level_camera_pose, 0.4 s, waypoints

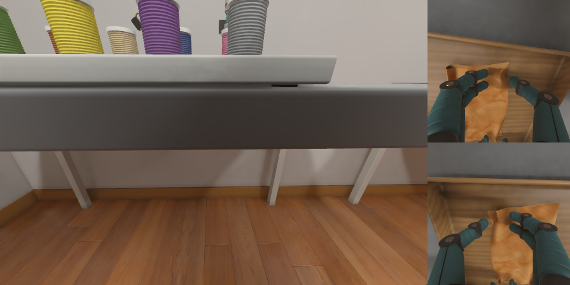R 61 -31 525, 0 100 8, 10 8 -99, 36, tips 0 -27 146, 12 26 147, -12 26 147. L -139 -32 504, -1 100 8, -10 -8 99, 36, tips 0 27 146, 12 -26 147, -12 -26 147. Base. Head 0 23. Camera 3, 0 39 92, 100 0 0
R515492381500600508510508401036t500500500i500500500m500500500 L465492376499600508490492599036t500500500i500500500m500500500 B500500500 E500500

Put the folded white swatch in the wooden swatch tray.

R515489382500600510509510401036 L465489376500600510491490599037i500499500m500499500
